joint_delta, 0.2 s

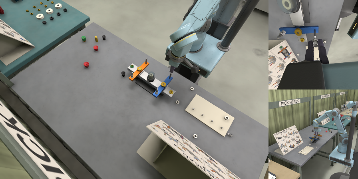R joints -40 17 -36 114 -5 61 62, 467 72 151, 0 -1 -100, -99 -17 0, 12. Torso joints 481. Base. Camera 951 228 775, -40 -31 -86, -63 78 1

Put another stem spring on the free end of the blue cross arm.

R503507503506510487499489 B500500500
